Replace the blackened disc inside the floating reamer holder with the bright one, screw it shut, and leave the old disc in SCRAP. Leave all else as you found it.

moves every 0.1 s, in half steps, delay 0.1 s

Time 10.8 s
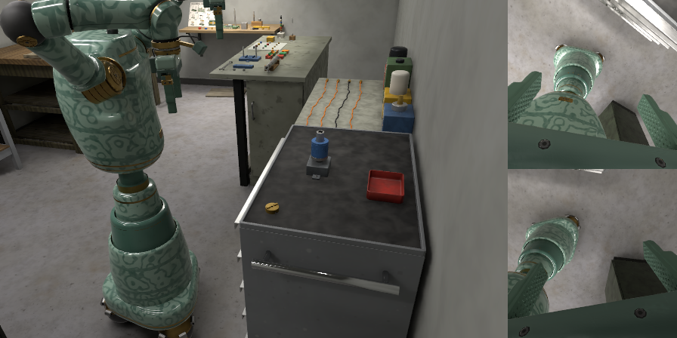C530 R446584487502600500506499400110e375528468 L470559580500600500507500400110e431525637

hold
B501499499
B503497495
R500500500 L500500500 B507494490
L501500497 B510491485
B514488480
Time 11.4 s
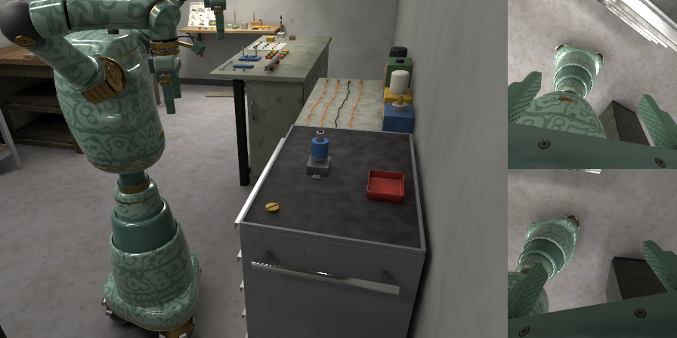C530 R446584484502600499505499400110e375528466 L471559577500600500505500400110e433525635

B517485475
B520482470
B522480466
B524478463
B526476460
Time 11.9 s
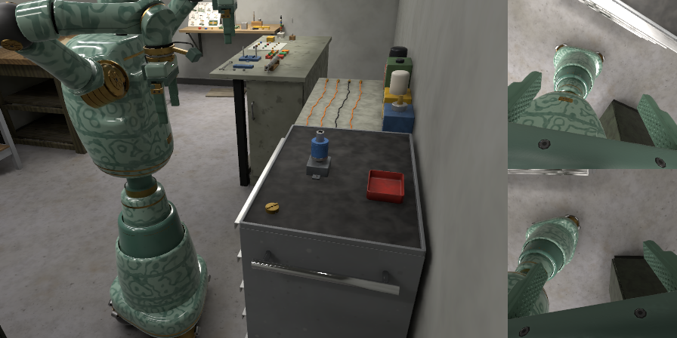C530 R446584468502600499494499400110e373528458 L480559557500600500495500400110e447525620

B528474458
B530472455
B531471454
B531471452
B531471452
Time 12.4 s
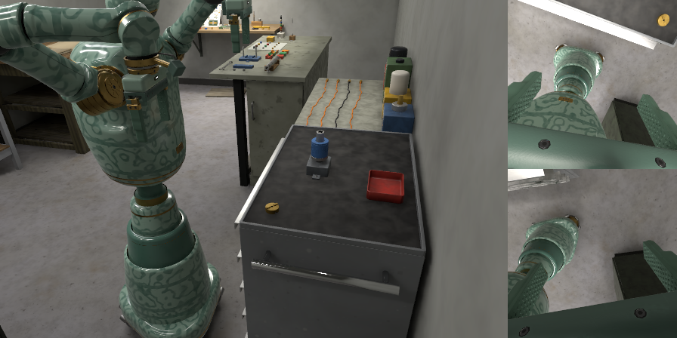C530 R441584442501600499478500402110e368528445 L490559526500600501479501402110e466525594

B531471452
B531471453
B530472454
B529473456
B528474458
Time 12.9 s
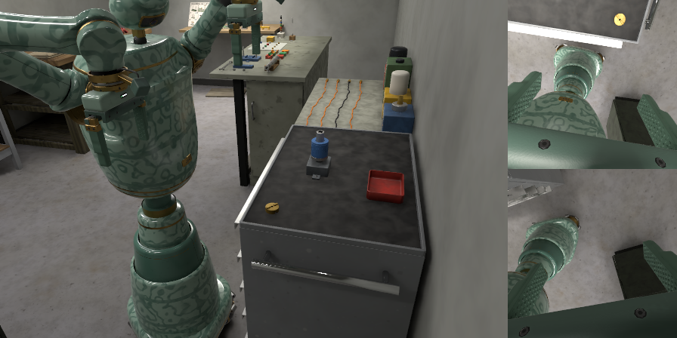C530 R432584417501600499462500408110e360528433 L494559491500600501463501407110e482525562

B526476461
B524478464
B521481468
B518484472
B515487477
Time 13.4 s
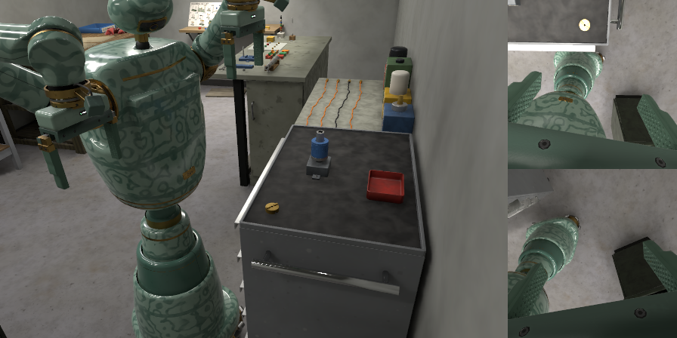C530 R422584399501600499450500413110e353528423 L493559463500600501451501413110e492525535

B512489482
B509492487
B506495492
hold
hold
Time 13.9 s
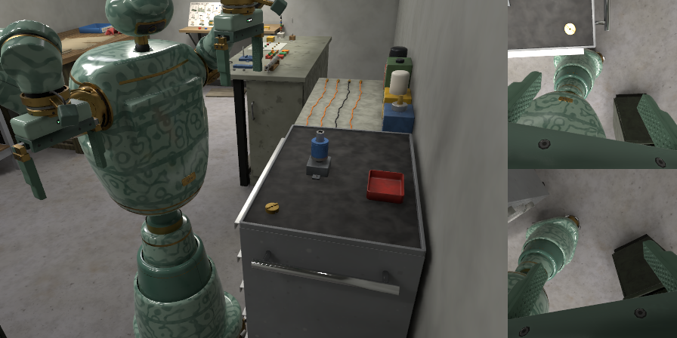C530 R417584392501600499446500416110e349528420 L492559453500600501446501416110e494525522

hold
hold
hold
hold
hold
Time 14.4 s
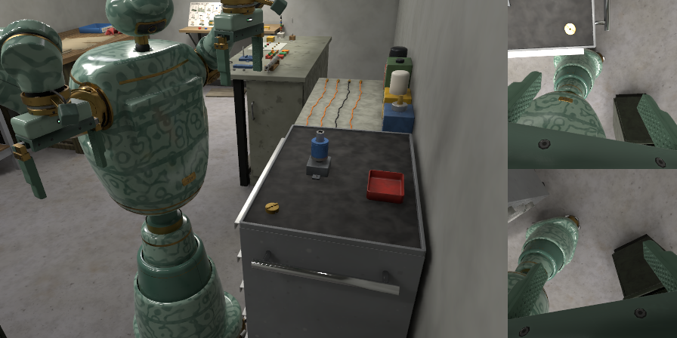C530 R417584392501600499446500416110e349528420 L492559453500600501446501416110e494525522

hold
R500504500 L500504500
R500514500e506500510 L500514500e502514499
R500528500e511508519 L502528499e504528500
R503540501e510528513 L503542501e509538500
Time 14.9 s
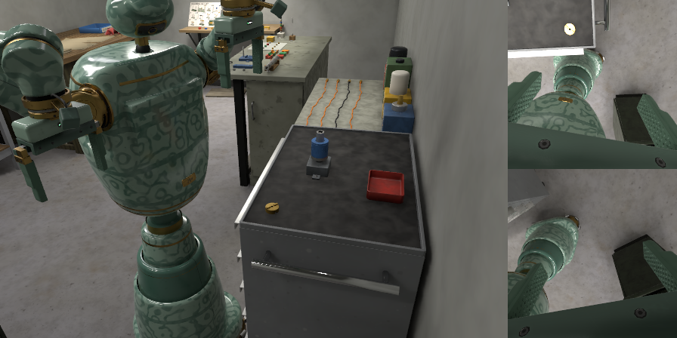C530 R417586392501600499446499416110e349528420 L492561453500600501446501416110e495525522

R503550501e501550495 L503552501e514544501
R500554500500500500500e497562486 L500554500501500502500e518546499
R499548498e495564482 L500548500e515544498
R499542498e495568480 L500542500e512540500
R500540500e494572478 L501540502e511540499
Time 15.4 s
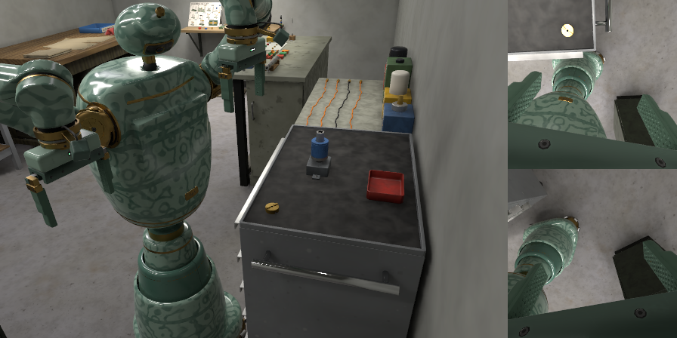C530 R418599392501600499446500416110e349541419 L493574453499600501446501416110e498537522

R500540500e499560487 L500540500e511540499
R503542498e507544496 L500540500e513540499
R507548496500500504500e513538495 L498542501e513540499
R509550495e517540490 L499542503e513540499
R509548492502500503500e517540490 L499540503e513538499
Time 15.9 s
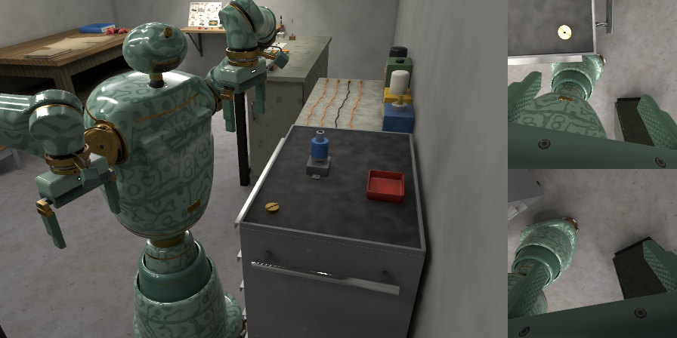C530 R419611391499600499446499416110e350555416 L493585453500600501446500416110e502547522

R509548492504500502500e519538489 L498538501e513538499
R509546495502500503500e520536491 L497532502e511536499
R507536496502500503500e517534497 L497524502e506532499
R503516498e510520501 L498512504499500498500e501518502
L496502505
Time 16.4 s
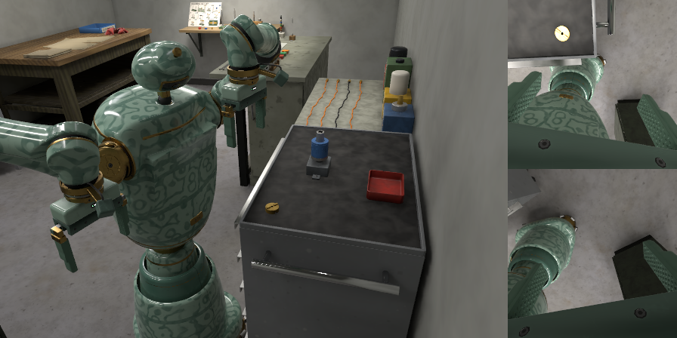C530 R421622389496600501446499416110e354565414 L492594453500600501446500416110e505557521

R499498503
L498500501
hold
L502502499500500500470
L506498510
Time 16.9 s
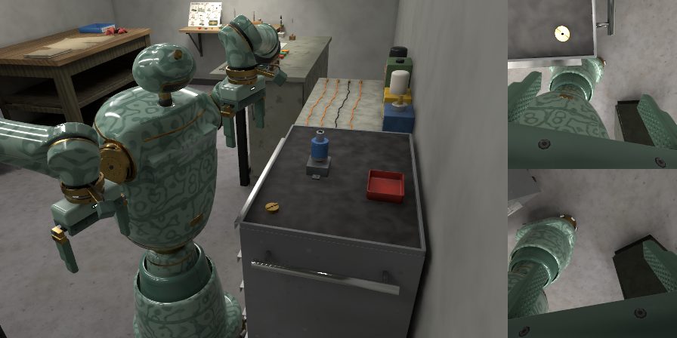C530 R421622390496600501446499416110e355566414 L492594453500600500446501416108e504557522

L514494524500498500500
L533496546500492500500
L553500569500488500500
L565506585500486500500
L566510591501482502500
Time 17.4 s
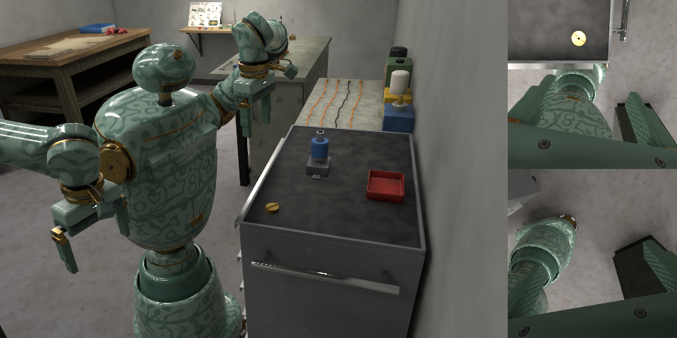C530 R421622390497600501446499416110e355566414 L500593464501600500451500413080e510557531

L566514591501480502500
L568516590500476500500
L569520592502474499500
L569522592502474499500
L568524590502474499500
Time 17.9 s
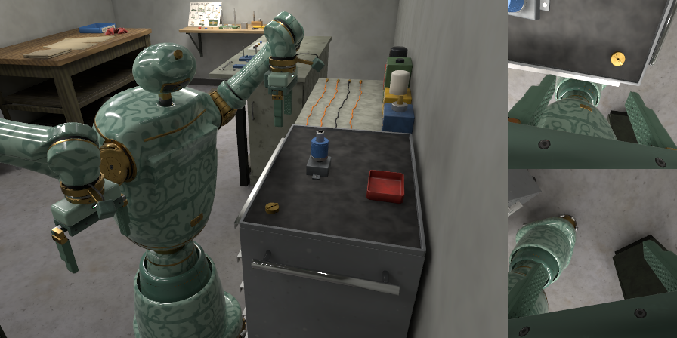C530 R421622390497600501446499416110e355566414 L517598488500600500470500405080e522560555

L567524589502474499500
L565528590502476499500
L565530590500480500500
L563536586500482500500
L560544581502484499500
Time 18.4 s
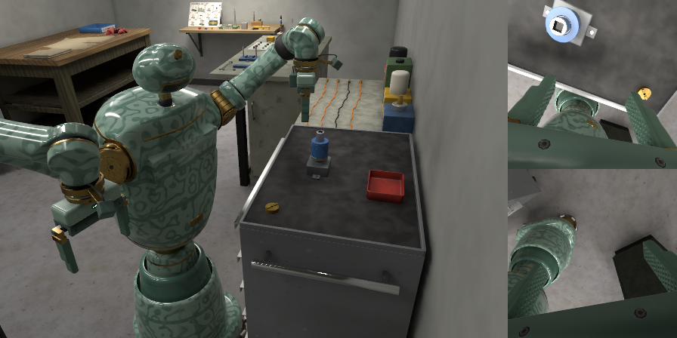C530 R421622390497600501446499416110e355566414 L534606511499600499490499401080e526569578

L545544559502488499500
L527538535502492499500
L512524516
hold
hold
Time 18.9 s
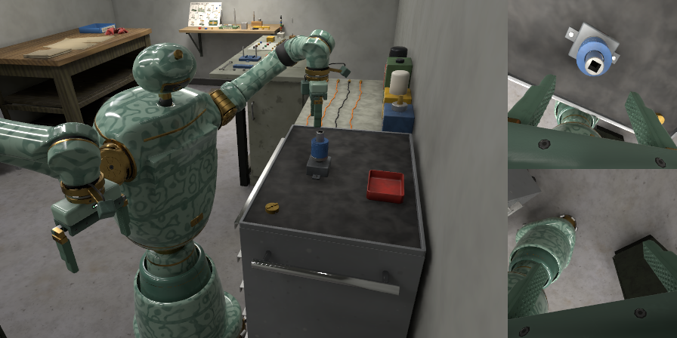C530 R421622390496600501446499416110e355566414 L542615522500600500498500400080e526577590

hold
L506504499500512500496
L513510499500526500500
L518524499500534500500
L519538501500538500500
L514544501500536500500
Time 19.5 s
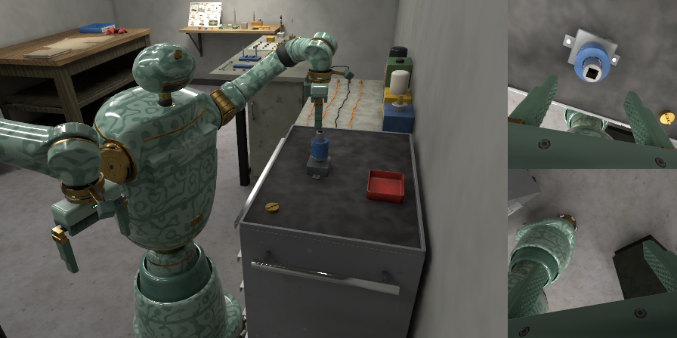C530 R421622390496600501446499416110e355566414 L544617522500600500483500402076e527578590

L507544501500532500500
L500548500500518500500
L498554501500506500500
L501560502
L500562500
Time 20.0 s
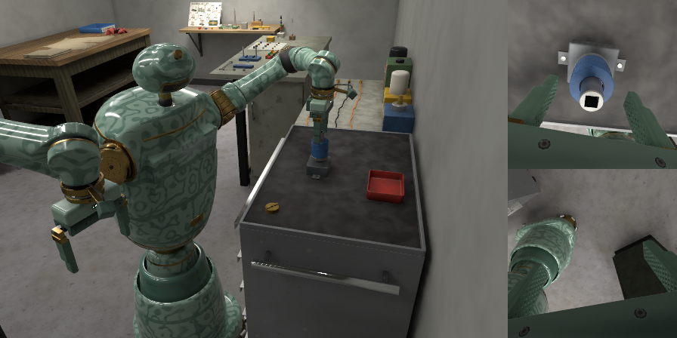C530 R421622390496600501446499416110e355566414 L546630522499600501462500408076e529584591

L500550500
L498532501
L498516501
hold
hold
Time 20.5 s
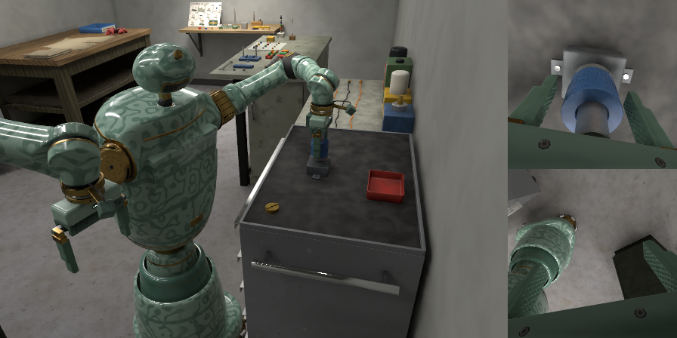C530 R421622390496600501446499416110e355566414 L546641522499600500462500408076e531589592

L500498500500500500460
L500498500500500500460
L500498500500500500460
L498500501500500500460
L498500501500494500490
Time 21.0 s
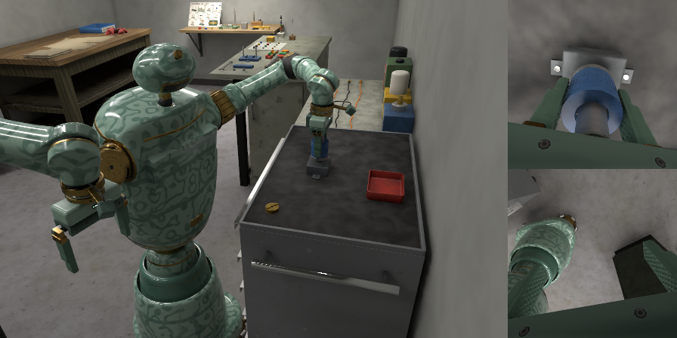C530 R421622390496600501446499416110e355566414 L546641522499600500462500408052e531589592

L500498500500454500490
L500498500500412500490e500500500
L500498500500390500500
L500498500500386500500
L499498498500384500500
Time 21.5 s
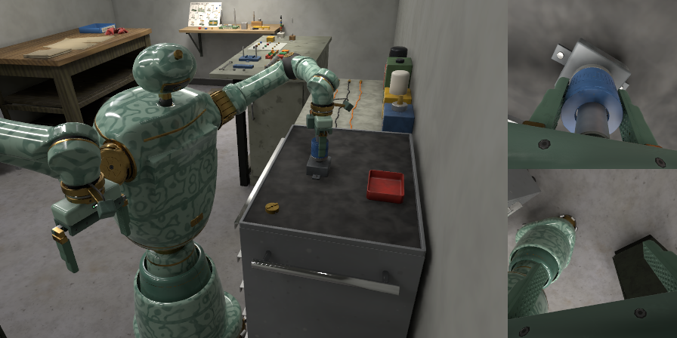C530 R421622390496600501446499416110e355566414 L546641523499600500512501401053e531590593

L499498498500386500500
L499498498500386500500
L499498498500386500500
L501498497500386500500e502502499
L501498497500386500500
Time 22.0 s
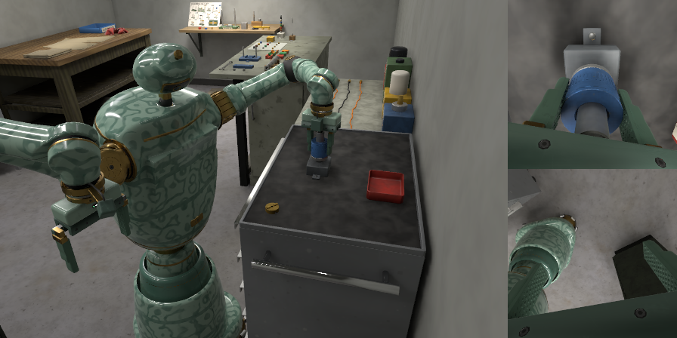C530 R421622390496600501446499416110e355566414 L546641523500600500591501459053e532592593

L501498497500386500500
L502498496500386500500
L502498496500388500500
L502498496500386500500
L503498498500386500500
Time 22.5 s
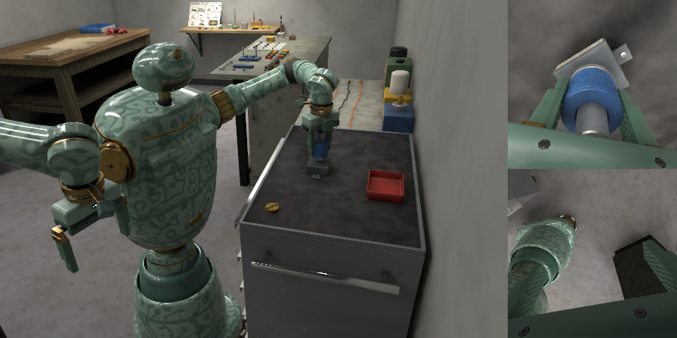C530 R421622390497600501446499416110e355566414 L546641523500600500582500557053e533594593

L503498498500386500500e502504499
L503498498500386500500
L505498497500386500500
L504498500500386500500
L504498500500386500500
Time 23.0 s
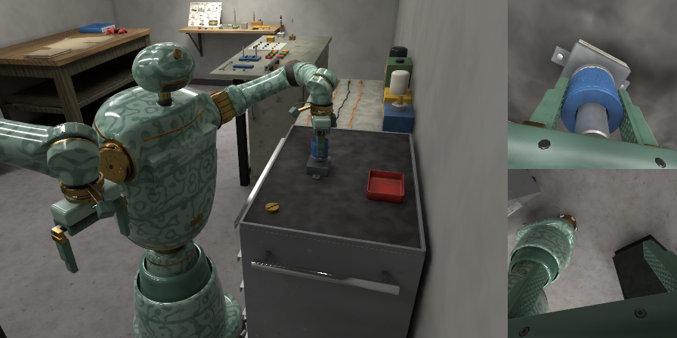C530 R421622390497600501446499416110e355566414 L546641522500600501494499600053e533597592

L504498500500386500500
L504498500500386500500e502506499
L504498500500386500500
L503498501500386500500
L504498502500386500500
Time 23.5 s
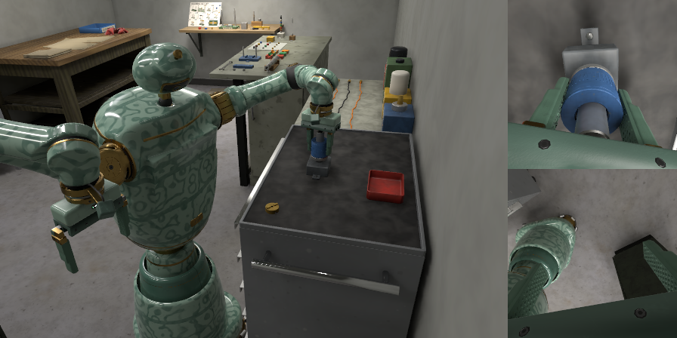C530 R421622390497600501446499416110e355566414 L546641522500600501412499547053e534599592

L504498502500386500500
L501498502500386500500
L501498502500392500500e502506499
L501498502500430500500
hold
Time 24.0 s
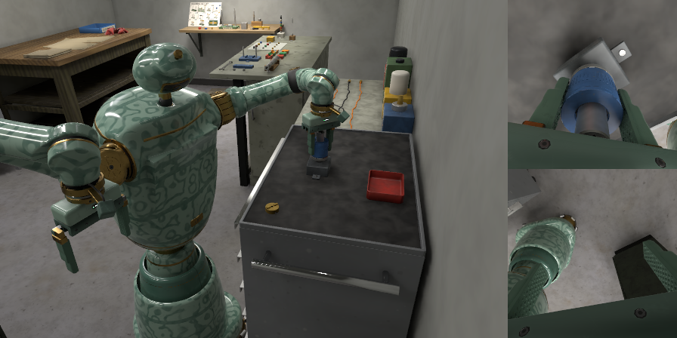C530 R421622390496600501446499416110e355566414 L546641522500600501413500450053e535602591

hold
hold
L499498503500500500511
hold
hold
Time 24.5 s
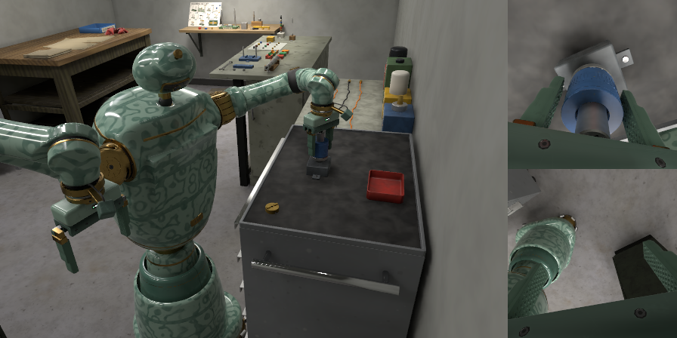C530 R421622390496600501446499416110e355566414 L546641522500600501420500440064e535602591

L500500500
L500500500500526500500
L500500500500570500500
L498500501500602500500
L498500501500614500500
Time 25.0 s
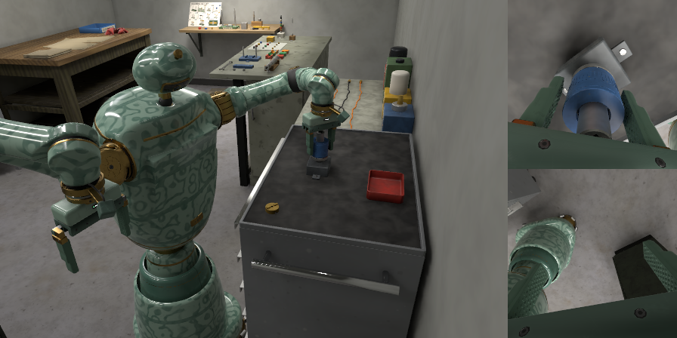C530 R421622390496600501446499416110e355566414 L546641522500600501405500468064e535601591

L500498500500616500500
L500498500500614500500
L500498500499616498500
L498500501500616500500
L498500501500616500500
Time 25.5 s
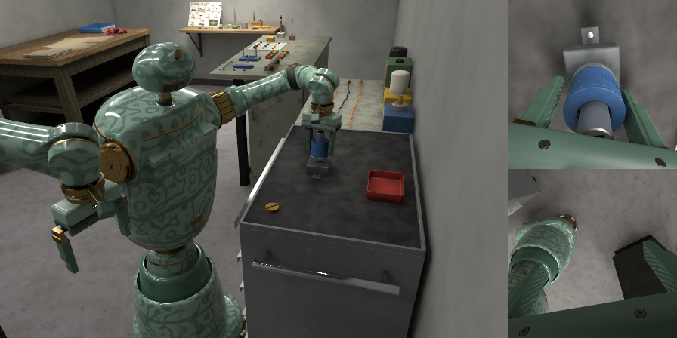C530 R421622390496600501446499416110e355566414 L546641522500600500425500566064e534599592

L500500500500616500500e494484501
L498498501500616500500
L498498501500614500500
L498498501499614498500
L500500500499616498500
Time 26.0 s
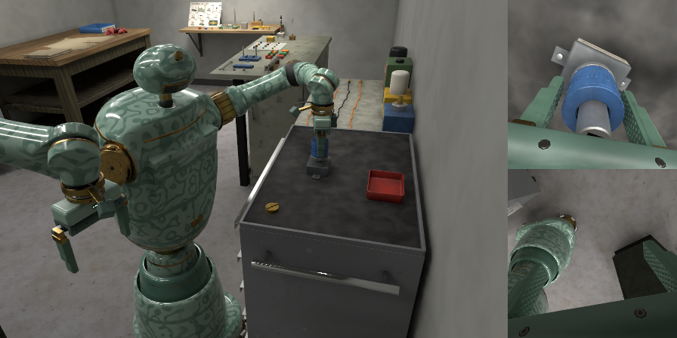C530 R421622390496600501446499416110e355566415 L546641522499600501518499598064e533596592

L500500500500616500500
L500500500500616500500
L500498500500614500500
L498498501500616500500e496484500
L498498501500616500500
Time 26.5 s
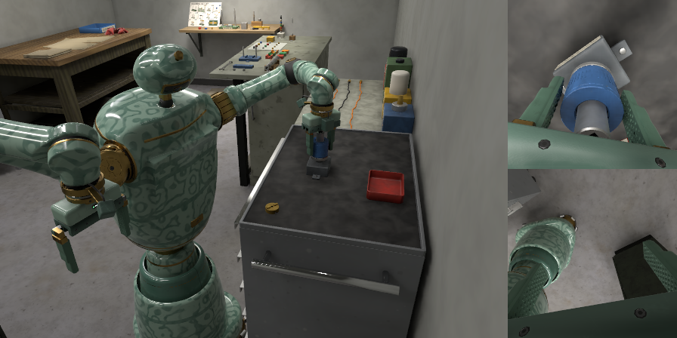C530 R421622390496600501446499416110e355566414 L546641522500600500594500534064e532594593

L500498500500616500500
L500502500500614500500
L500500500500614500500
L498498501500616500500
L498498501500616500500
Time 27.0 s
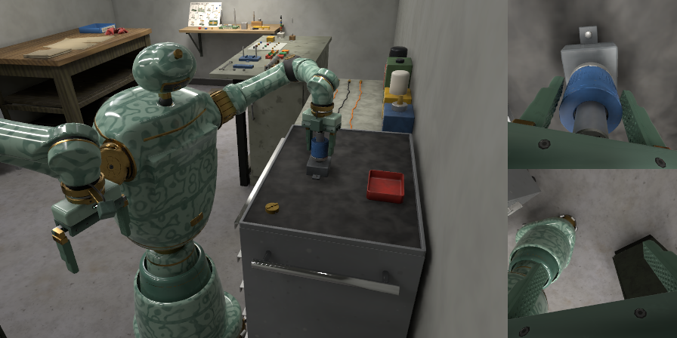C530 R421622390496600501446499416110e355566414 L546641522499600500576501436064e532591593

L500498500500616500500
L500498500500614500500
L501500502500616500500e494486501
L499500503500616500500
L498498501500590500500
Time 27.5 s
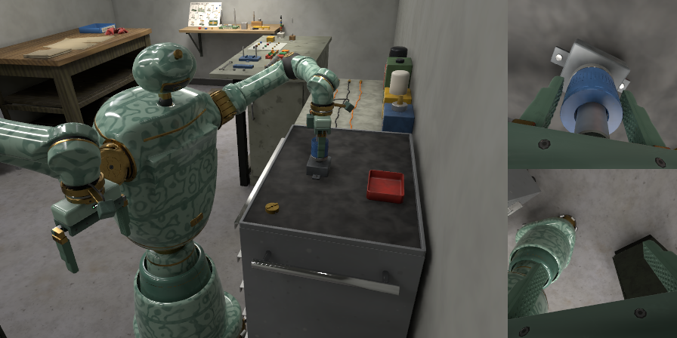C530 R421622390496600501446499416110e355566414 L546641522499600500482500402064e531589593

L500498500500546500500
L500500500
hold
L498500501500500500460
L498498501500500500460
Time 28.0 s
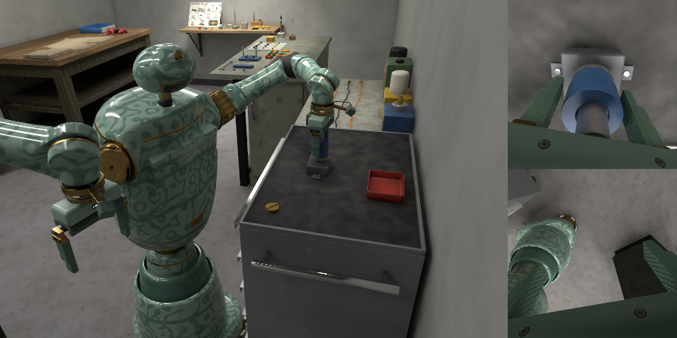C530 R421622390496600501446499416110e355566414 L546641522499600500453500411064e531588593

L498498501500500500460
L500498500500500500490
L500498500500474500490
L500498500500430500490
L500498500500398500500
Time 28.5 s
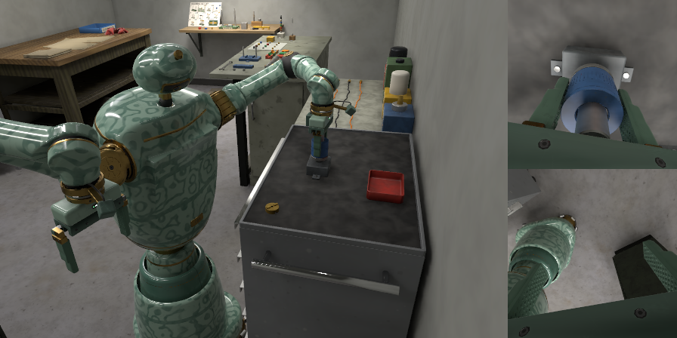C530 R421622390496600501446499416110e355566414 L546641522499600500465500406053e531588592

L500498500500388500500
L500498500500386500500
L500498500500386500500
L500498500500386500500e500500500
L499498498500386500500
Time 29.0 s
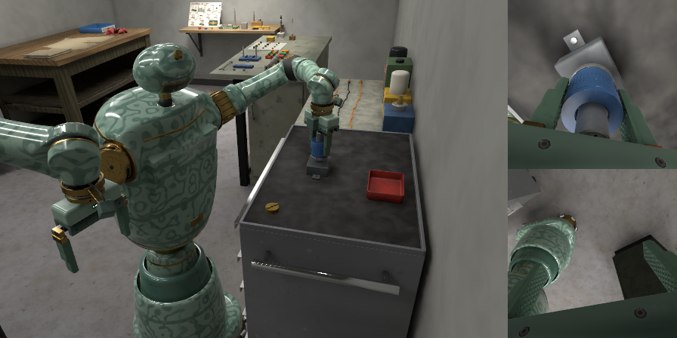C530 R421622390496600501446499416110e355566414 L546641523499600500561501421053e531591593

L499498498500386500500
L499498498500386500500
L501498497500386500500
L501498497500386500500
L501498497500386500500
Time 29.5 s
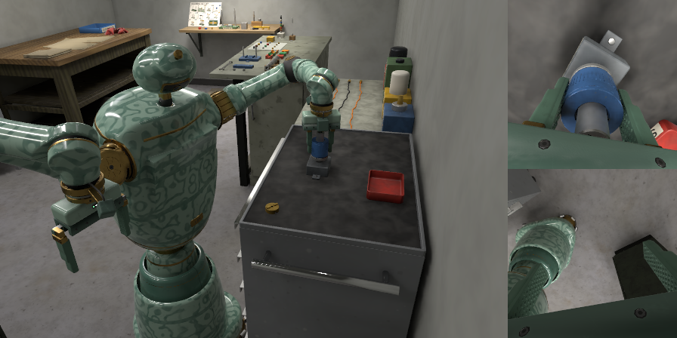C530 R421622390496600501446499416110e355566414 L546641523500600500599500511053e532593593

L501498497500386500500
L502498499500386500500
L502498499500386500500e502504499
L503498498500384500500
L503498498500386500500
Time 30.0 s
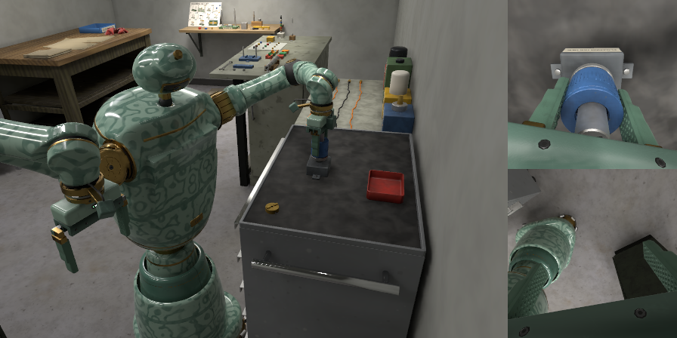C530 R421622390497600501446499416110e355566414 L546641523500600501541500591053e533595593

L503498498500386500500
L503498498500386500500
L503498501498384501500
L503498501498386501500e500504500
L503498501500386500500
